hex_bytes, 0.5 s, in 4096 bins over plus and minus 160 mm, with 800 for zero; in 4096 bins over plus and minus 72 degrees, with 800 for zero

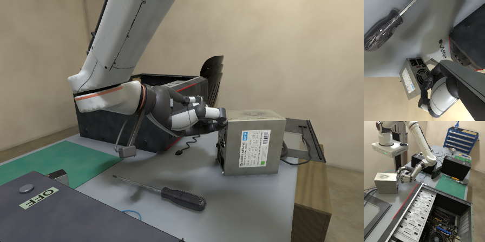R 106 169 481, 100 0 2, -2 60 80, 0, tips 24 54 155, 26 76 156, 9 62 95, -14 58 85, -31 58 77. Camera 314, 0 33 95, 100 1 0

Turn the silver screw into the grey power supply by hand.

7FF7E88027FF804C58FFF7F37C281A7F584B81C8028057FD8068058017F77FD802
